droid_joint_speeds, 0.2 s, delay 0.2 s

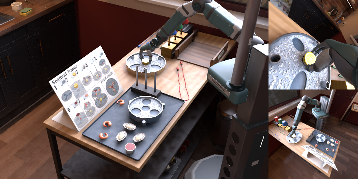R joints -25 58 86 -1 0, 651 294 901, 0 0 -100, 90 43 0, 48, tips 15 14 124, 21 77 125, 4 76 125. Torso joints 744. Base. Camera -990 1106 2016, 73 -33 -60, -41 -91 -1

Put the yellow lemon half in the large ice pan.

[0.00, 0.00, 0.00, 0.00, 0.00, 0.40, -0.001, -0.022, 0.001, 0.000, 0.022, 0.001, 0.000, 0.026, 0.000, 0.000, 0.000, 0.000, 0.00]
